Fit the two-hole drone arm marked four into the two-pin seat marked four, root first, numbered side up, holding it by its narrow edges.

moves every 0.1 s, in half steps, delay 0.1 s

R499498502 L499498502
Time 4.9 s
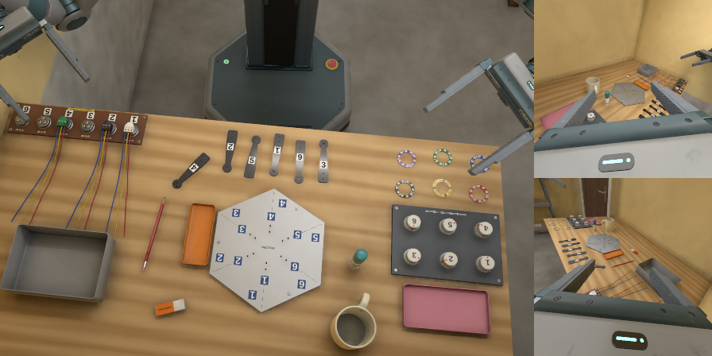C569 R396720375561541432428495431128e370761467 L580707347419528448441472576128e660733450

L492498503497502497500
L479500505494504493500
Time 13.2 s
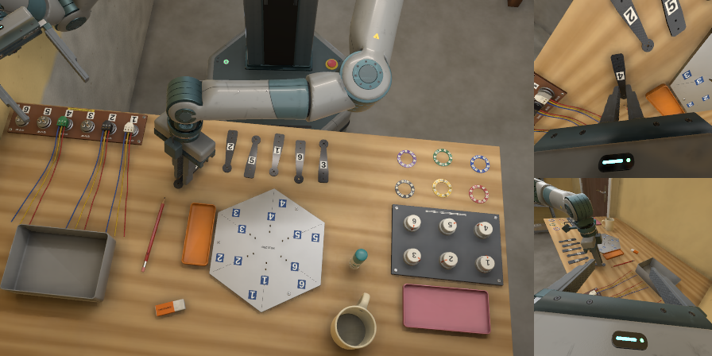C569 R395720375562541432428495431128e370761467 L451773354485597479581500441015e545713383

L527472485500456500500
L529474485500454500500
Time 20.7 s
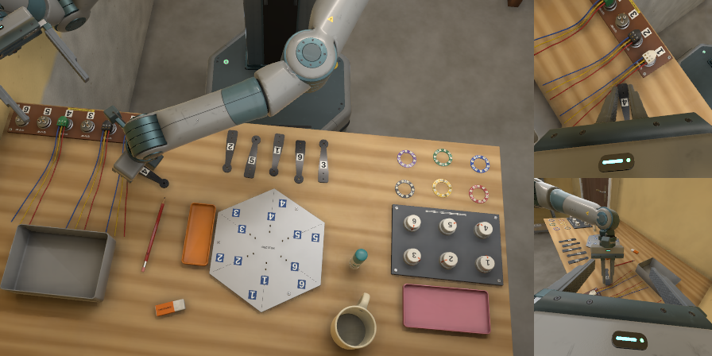C569 R395720375562541432428496431128e370761467 L421775363467593517552503585023e519709391

L518460492500478500500
L531456486500468500500
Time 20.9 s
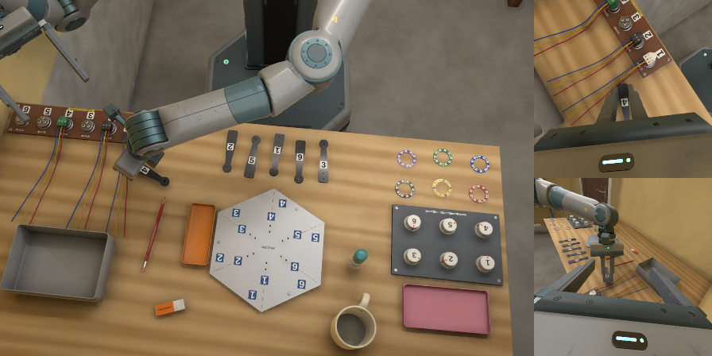C569 R395720375562541433428496431128e370761467 L422771362466593514546503589023e523707389

L542456479502460501500
L552460475501456503500
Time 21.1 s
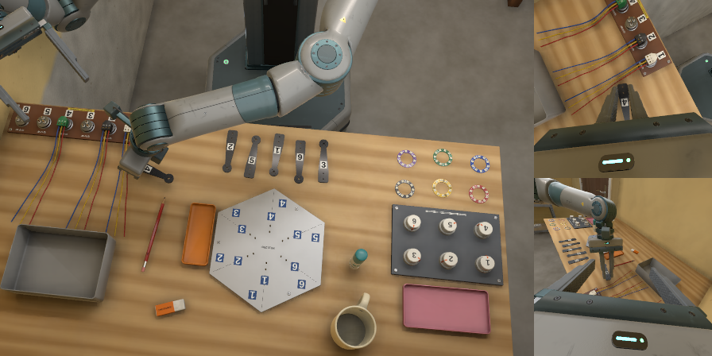C569 R395720375562541432428496431128e370761467 L424768361465593511538503592023e526706387

L557468472502454501500
L560474471502454501500
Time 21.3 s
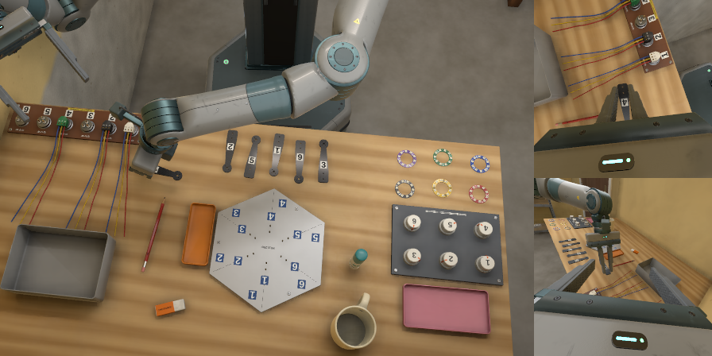C569 R395720375562541432428495431128e370761467 L429764358463593506524503597023e533704384

L563478470502456501500
L565482469502456501500
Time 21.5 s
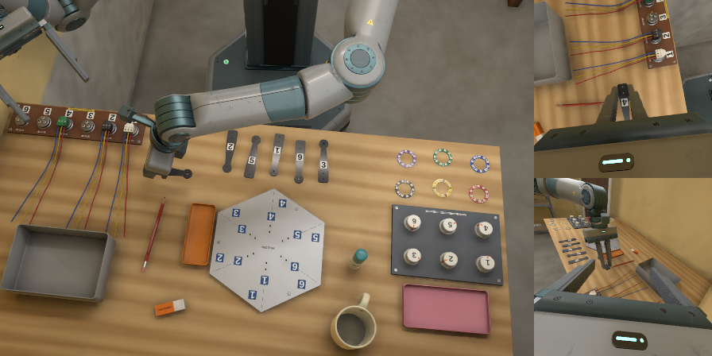C569 R395720375562541432428495431128e370761467 L435762355462593501509503600023e540702382

L565484469502456501500
L568486468502454501500
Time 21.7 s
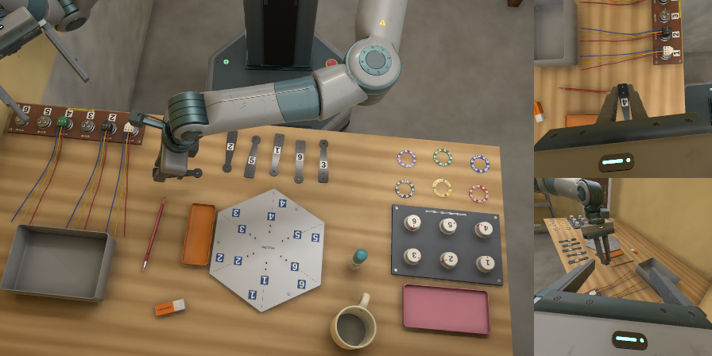C569 R395720375562541432428496431128e370761467 L441761352462592496495502600023e546701380

L568488468502454501500
L567492470502454501500
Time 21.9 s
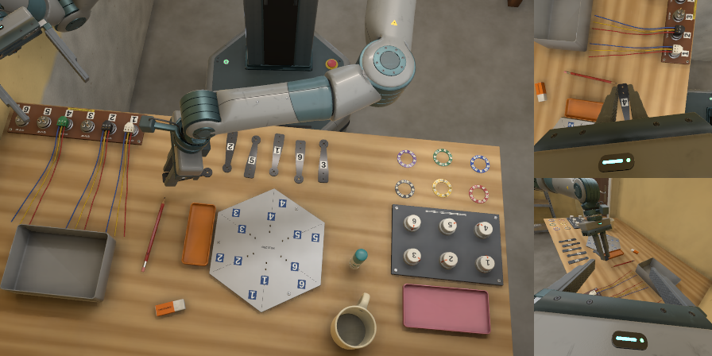C569 R395720375562541433428496431128e370761467 L446760349463592491481502598023e552700379

L567494470501456498500
L569496470501456498500
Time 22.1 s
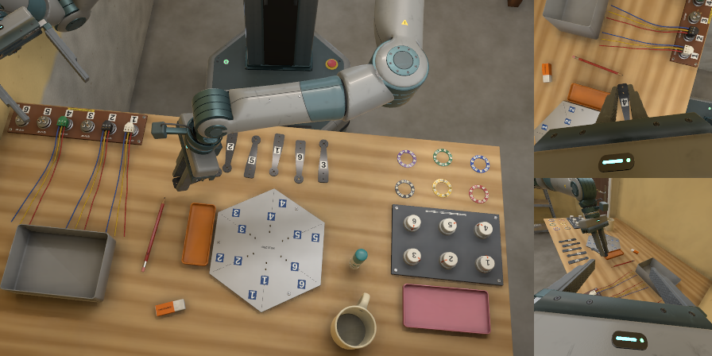C569 R395720375562541433428495431128e370761467 L454759345465592485463501593023e560699378

L570496469503456499500e539502498
L570496469502454501500
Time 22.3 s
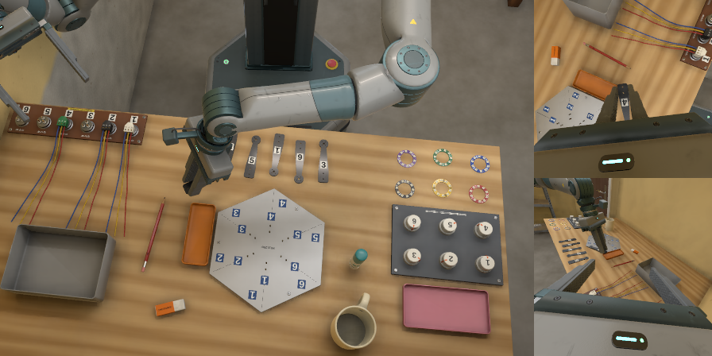C569 R395720375562541432428496431128e370761467 L459759343467593482454501589023e562698378

L570498469502454501500
L571500469500454500500
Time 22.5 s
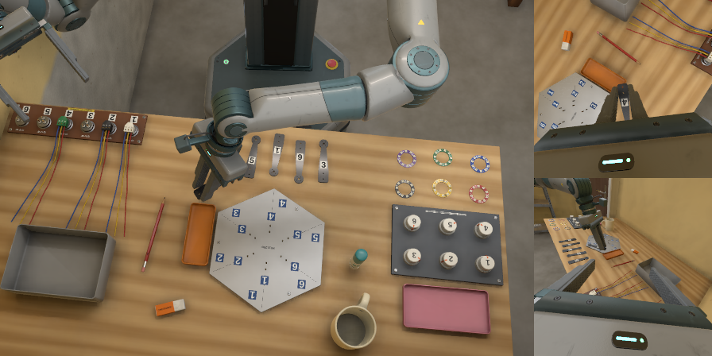C569 R395720375562541433428496431128e370761467 L465759340470593478441500581023e566699378

L569502470501456498500
L571502471503456499500
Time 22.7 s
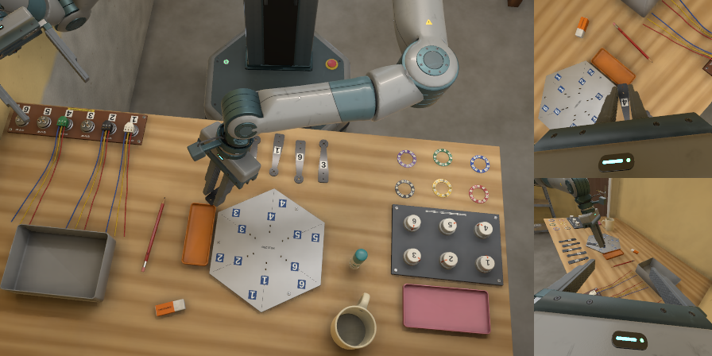C569 R395720375562541433428495431128e370761467 L473759336474593473427500569023e572698378

L571504471503454499500
L571506471503454499500
